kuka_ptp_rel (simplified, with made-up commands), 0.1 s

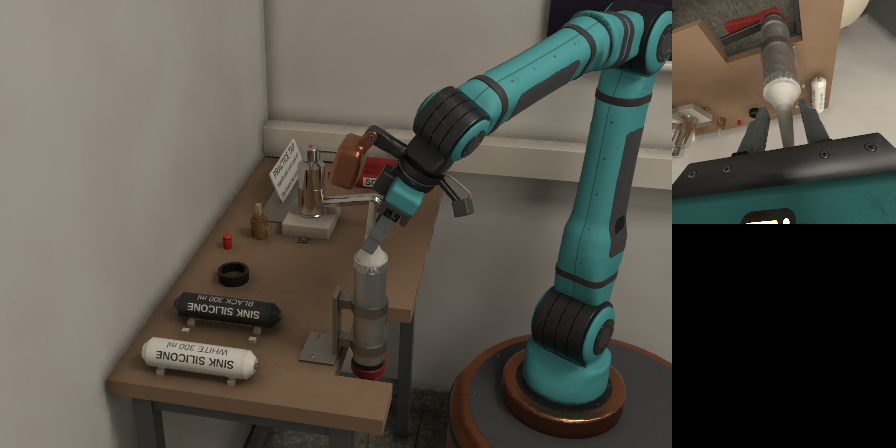R joints -75 -11 107 -26 72 66, 287 490 228, 46 11 -88, -25 97 0, 40. Camera -218 1541 891, 42 -77 -48, -88 -48 0

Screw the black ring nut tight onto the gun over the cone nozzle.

PTP_REL {A1 0.00, A2 -0.02, A3 -0.59, A4 0.08, A5 0.55, A6 -0.27}
